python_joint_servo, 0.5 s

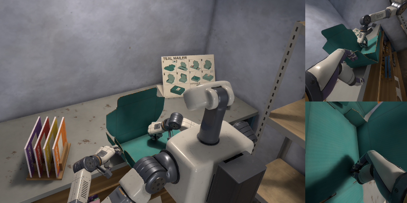R joints 28 32 -40 112 29 -70 -13, 550 -130 862, 32 -23 -92, 60 80 1, 0, tips 12 31 123, 21 41 122, 6 43 122, -10 43 56, -22 42 51. L joints -5 55 -7 123 98 -43 -47, 432 183 928, 25 -45 -86, -41 75 -51, 72, tips 15 -5 125, 24 -90 126, 6 -92 126, -10 -40 66, -21 -39 60. Torso joints 700. Base. Camera -474 625 1923, 69 -49 -54, -53 -84 8
right.servo_j([0.495, 0.567, -0.691, 1.958, 0.509, -1.215, -0.222])
right.gripper.move(0.000)
right.move_thumb(0.012, 0.031, 0.123)
right.move_index(0.021, 0.041, 0.122)
right.move_middle(0.006, 0.043, 0.122)
right.move_ring(-0.010, 0.043, 0.056)
right.move_little(-0.022, 0.042, 0.051)
left.servo_j([-0.085, 0.967, -0.122, 2.144, 1.708, -0.751, -0.827])
left.gripper.move(0.072)
left.move_thumb(0.015, -0.005, 0.125)
left.move_index(0.024, -0.090, 0.126)
left.move_middle(0.006, -0.092, 0.126)
left.move_ring(-0.010, -0.040, 0.066)
left.move_little(-0.021, -0.039, 0.060)
torso.move(0.700)
base.move(0.000, 0.000, 0.000)

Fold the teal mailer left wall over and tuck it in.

right.servo_j([0.485, 0.567, -0.694, 1.930, 0.518, -1.193, -0.230])
right.move_thumb(0.020, 0.069, 0.104)
right.move_index(0.017, 0.028, 0.114)
right.move_middle(0.004, 0.028, 0.113)
right.move_little(-0.021, 0.041, 0.052)
left.servo_j([0.426, 0.754, -0.470, 2.000, 1.487, -1.012, -0.608])
left.gripper.move(0.056)
left.move_thumb(0.015, -0.010, 0.125)
left.move_index(0.024, -0.078, 0.126)
left.move_middle(0.006, -0.083, 0.125)
left.move_ring(-0.010, -0.041, 0.066)
left.move_little(-0.021, -0.039, 0.059)
